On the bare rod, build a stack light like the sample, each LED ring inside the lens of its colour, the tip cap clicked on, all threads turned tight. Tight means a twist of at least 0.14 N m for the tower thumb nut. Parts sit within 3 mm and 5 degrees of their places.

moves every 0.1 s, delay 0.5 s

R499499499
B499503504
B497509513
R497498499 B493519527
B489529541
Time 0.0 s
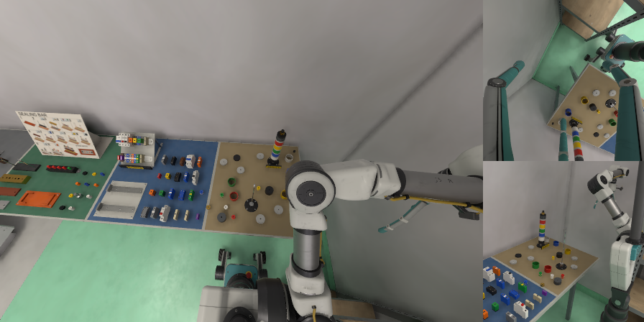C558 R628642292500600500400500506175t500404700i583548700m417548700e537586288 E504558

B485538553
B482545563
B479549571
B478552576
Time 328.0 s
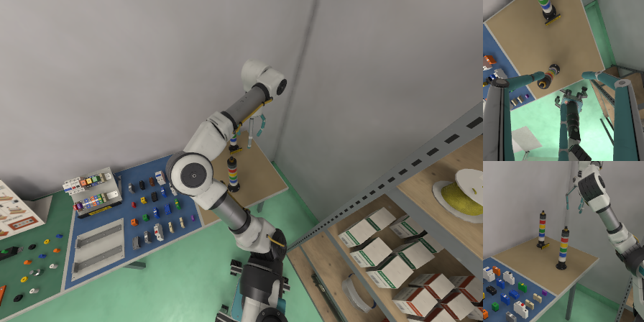C553 R509632385496600503585505448089t500448700i544526700m456526700e468582304 E426553

hold
hold
hold
hold
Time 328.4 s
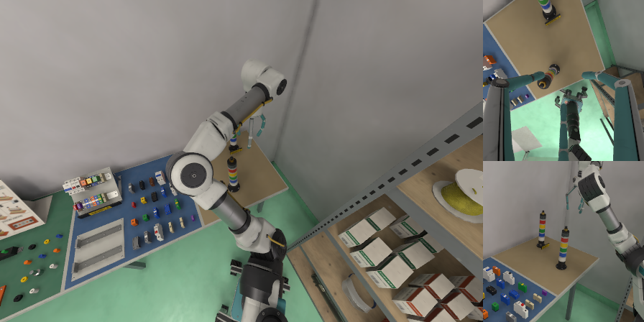C553 R509632385496600503585505448089t500448700i544526700m456526700e468582304 E426553

done
